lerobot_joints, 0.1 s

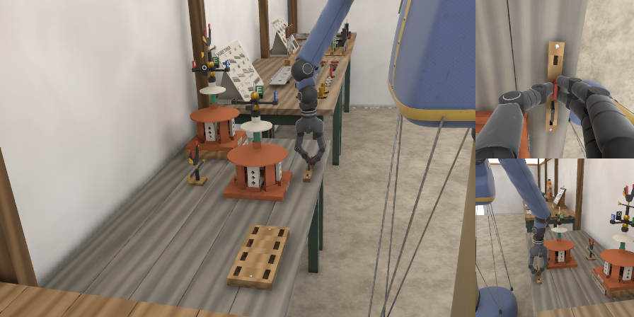R joints 90 74 -143 116 -42 -19 -53, 405 -536 44, -4 1 -100, -100 8 4, 1, tips 0 -12 176, 15 12 178, -15 12 178. Torso joints 842. Base. Camera 327 1248 784, 19 -91 -38, -98 -18 -6
{"j1.pos": 90.5, "j2.pos": 74.3, "j3.pos": -143.4, "j4.pos": 115.9, "j5.pos": -42.0, "j6.pos": -19.0, "j7.pos": -52.7, "grip.pos": 1, "thumb_x.pos": 0.0, "thumb_y.pos": -12.0, "thumb_z.pos": 176.0, "index_x.pos": 15.2, "index_y.pos": 11.7, "index_z.pos": 177.9, "middle_x.pos": -15.2, "middle_y.pos": 11.7, "middle_z.pos": 177.6, "t1.pos": 841.6, "forward.pos": 0.0, "left.pos": 0.0, "turn_left.pos": 0.0}

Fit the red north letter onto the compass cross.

{"j1.pos": 90.5, "j2.pos": 74.3, "j3.pos": -143.4, "j4.pos": 115.9, "j5.pos": -42.0, "j6.pos": -19.0, "j7.pos": -52.7, "grip.pos": 0, "thumb_x.pos": 0.0, "thumb_y.pos": -3.3, "thumb_z.pos": 172.2, "index_x.pos": 15.2, "index_y.pos": 4.4, "index_z.pos": 174.7, "middle_x.pos": -15.2, "middle_y.pos": 5.6, "middle_z.pos": 175.1, "t1.pos": 841.6, "forward.pos": -0.1, "left.pos": -0.1, "turn_left.pos": 0.0}
